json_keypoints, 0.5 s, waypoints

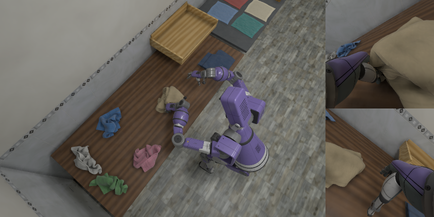R 567 -209 168, 0 0 -100, 100 0 0, 96, tips 15 -12 123, 21 106 124, 4 106 125, -13 107 122. L 602 74 19, 1 0 -100, -92 -40 -1, 0, tips 18 -63 116, 21 -70 124, 5 -42 121, -12 -58 122. Base. Camera 265 679 1583, 23 -34 -91, -80 -60 2
{"right": {"points": [566.6, -209.4, 287.5, 508.6, -209.4, 167.5, 624.6, -209.4, 167.6], "thumb": [14.9, -12.0, 123.1], "index": [21.1, 105.6, 124.2], "middle": [3.9, 106.3, 125.3], "ring": [-12.5, 106.7, 121.6]}, "left": {"points": [601.1, 74.4, 138.8, 593.2, 70.4, 18.7, 611.5, 78.5, 18.9], "thumb": [18.3, -62.9, 116.0], "index": [21.1, -69.8, 124.2], "middle": [4.9, -42.5, 121.4], "ring": [-12.4, -58.1, 121.9]}, "base": [0.0, 0.0, 0.000]}

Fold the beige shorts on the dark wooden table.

{"right": {"points": [566.9, -209.3, 287.4, 508.9, -209.3, 167.4, 624.9, -209.3, 167.5]}, "left": {"points": [593.6, 91.0, 171.7, 584.5, 87.0, 51.7, 602.8, 95.1, 51.7], "thumb": [18.3, -72.7, 111.2], "index": [20.2, -58.4, 121.3], "middle": [4.5, -41.4, 120.1], "ring": [-12.4, -58.0, 121.9]}, "base": [0.0, -0.1, 0.000]}
